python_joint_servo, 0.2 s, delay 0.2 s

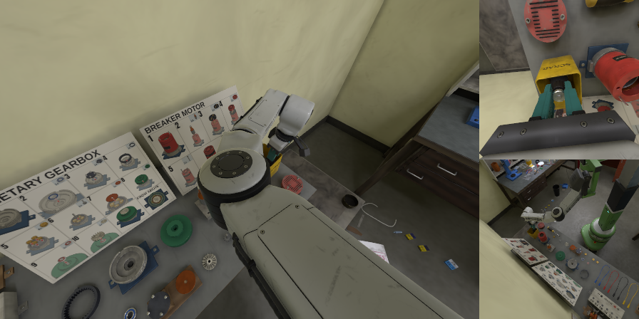R joints -36 73 93 66 -66 -78 -75, 929 12 134, 13 11 -98, -66 75 0, 23. Torso joints 587. Base. Head -6 52. Camera 517 187 651, 61 -6 -79, -10 -99 0
arm.servo_j([-0.628, 1.276, 1.620, 1.151, -1.145, -1.356, -1.304])
arm.gripper.move(0.023)
torso.move(0.587)
base.move(0.000, 0.000, 0.000)
head.move(-0.104, 0.908)

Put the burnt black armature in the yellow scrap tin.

arm.servo_j([-0.633, 1.277, 1.634, 1.190, -1.113, -1.352, -1.347])
arm.gripper.move(0.044)
